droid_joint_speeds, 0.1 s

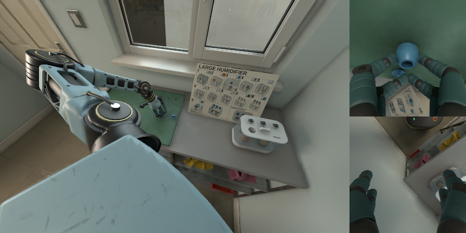R joints -40 134 58 106 -57 88 140, 432 -197 334, 0 0 -100, 0 100 0, 112, tips 19 -66 131, 19 66 131, -19 66 131, -19 -66 131. L joints 67 113 -104 111 -73 34 43, 317 490 39, 36 -20 -91, 49 87 0, 28, tips 19 21 130, 19 -23 131, -19 -5 125, -19 6 126. Torso joints 751. Base. Head 54 52. Camera 97 62 604, 36 50 -79, 81 -59 0

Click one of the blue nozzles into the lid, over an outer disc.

[0.00, 0.00, 0.00, -0.01, 0.01, 0.01, 0.00, 0.00, 0.000, 0.000, 0.000, 0.000, 0.000, 0.000, 0.000, 0.000, 0.000, 0.000, 0.000, 0.000, 0.16, 0.54, 0.39, 0.28, 0.13, 0.61, -0.08, 0.89, -0.002, -0.015, -0.006, 0.000, 0.000, 0.000, 0.000, 0.000, 0.000, 0.000, 0.000, 0.000, -0.005, 0.000, 0.000, 0.00, 0.00, 0.00]
